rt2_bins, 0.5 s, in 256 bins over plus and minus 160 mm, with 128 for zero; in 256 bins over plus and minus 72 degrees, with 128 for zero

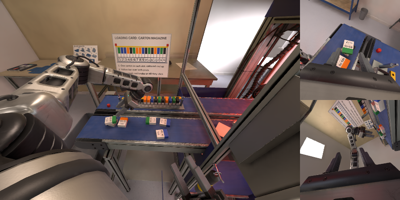R 252 43 1055, 47 84 26, -24 40 -88, 57. L 334 429 990, -59 49 -64, 64 77 -1, 56. Base. Head 36 38. Camera 110 50 1375, 64 46 -61, 59 -81 0

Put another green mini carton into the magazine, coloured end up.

0 128 128 128 128 128 128 123 122 130 117 130 130 129 125 128 128 128 128 128
